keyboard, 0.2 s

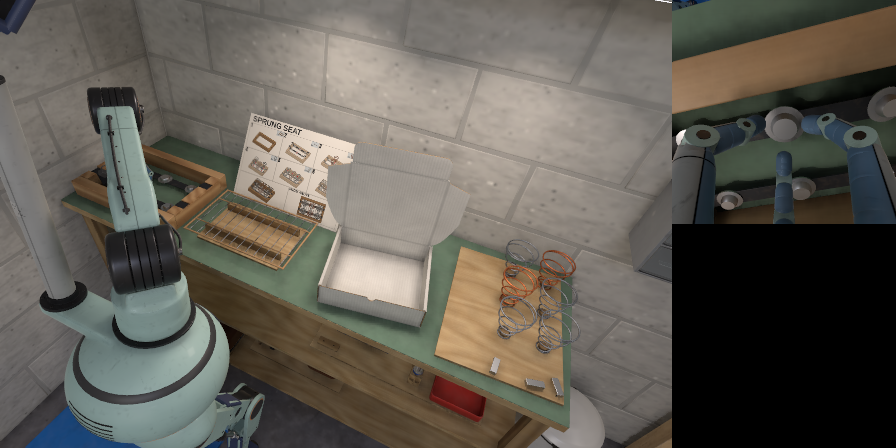R -623 888 1099, -1 100 1, -38 -1 92, 42, tips 0 -30 146, 25 15 147, -25 15 146. Base. Camera 1715, 5 67 74, 100 -7 0

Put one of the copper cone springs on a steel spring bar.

> d6 r34 s2 z46 thumb 0 -22 0 index 19 11 0 middle -19 11 0
